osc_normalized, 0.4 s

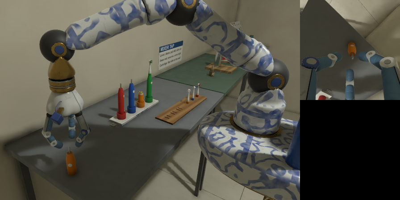R 478 411 918, 0 0 -100, 98 17 0, 38, tips 0 -27 146, 24 14 146, -24 13 147. Base. Camera 40 739 1274, 46 -79 -41, -86 -51 4

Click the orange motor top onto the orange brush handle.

[0.036, 0.001, -0.078, 0.000, 0.000, 0.000, 0.46, 0.000, 0.000, 0.000, 0.000, 0.000, 0.000, 0.000, 0.000, 0.000, 0.000, 0.000, 0.000]
